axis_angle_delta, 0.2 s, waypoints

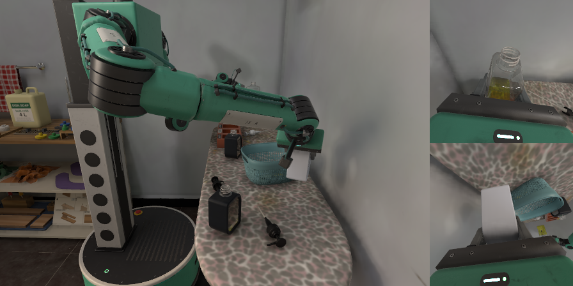R 646 -325 880, 27 65 -71, -92 39 0, 56. L 588 446 914, 91 -8 -41, -10 -100 -1, 50. Base. Camera 429 -1018 1170, -5 94 -35, 100 4 -1

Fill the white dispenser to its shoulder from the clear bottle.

right position: -1.0 4.1 3.1; rotation: 0.14 -0.05 -0.99 2.4; gripper: 5.1
left position: 0.9 -3.2 1.8; rotation: -0.02 -0.02 -1.00 7.6; gripper: 4.7
base: 0.0 0.0 0.0
